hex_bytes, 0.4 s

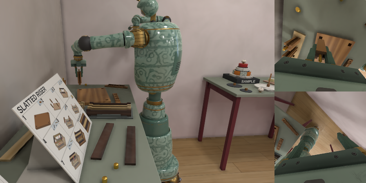R -10 113 1878, 1 100 1, 46 -1 89, 110. L -439 347 1434, 0 100 1, 96 0 29, 27. Base. Camera 485, 1 31 95, 100 -4 0

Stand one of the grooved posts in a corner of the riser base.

8008008008008008000008028119008077E4805FFF800800800
